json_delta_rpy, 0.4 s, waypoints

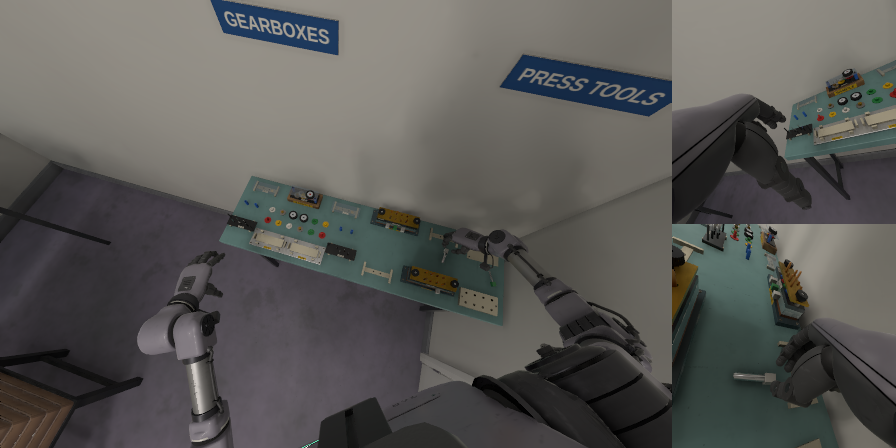R 284 -536 39, -3 6 -100, 92 38 0, 22, tips 15 29 124, 22 66 125, 5 66 126, -11 40 66, -27 37 60. L 436 276 231, 21 -9 -97, -94 24 -23, 96, tips 15 12 123, 26 -105 124, 5 -106 125, -16 -106 122, -40 -102 103. Base. Camera 212 -19 933, 34 -12 -93, -35 -94 0

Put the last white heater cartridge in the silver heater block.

{"right": {"position": {"x": 0.1, "y": -0.8, "z": 0.2}, "rotation": {"roll": -0.9, "pitch": -0.7, "yaw": 6.5}, "thumb": {"thumb_x": 0.1, "thumb_y": -0.1, "thumb_z": 0.0}, "index": {"index_x": 0.0, "index_y": -0.6, "index_z": 0.2}, "middle": {"middle_x": 0.0, "middle_y": -0.1, "middle_z": 0.0}, "ring": {"ring_x": 0.0, "ring_y": 0.2, "ring_z": 0.3}, "little": {"little_x": -0.1, "little_y": 0.3, "little_z": 0.4}}, "left": {"position": {"x": 0.1, "y": -0.3, "z": -0.1}}, "base": {"forward": 0.1, "left": 0.0, "turn_left": 0.0}}
